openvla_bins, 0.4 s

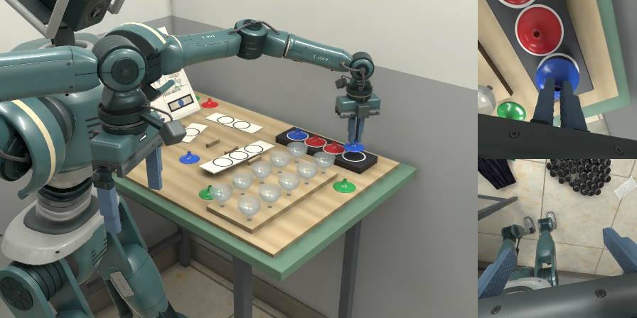R -150 61 838, 2 88 48, -36 45 -82, 110. L 321 -59 1606, 1 88 47, 98 -11 17, 9. Base. Camera 807, -1 -88 -48

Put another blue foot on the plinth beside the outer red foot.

128 128 128 128 128 128 255 130 145 135 128 128 128 15 128 128 128
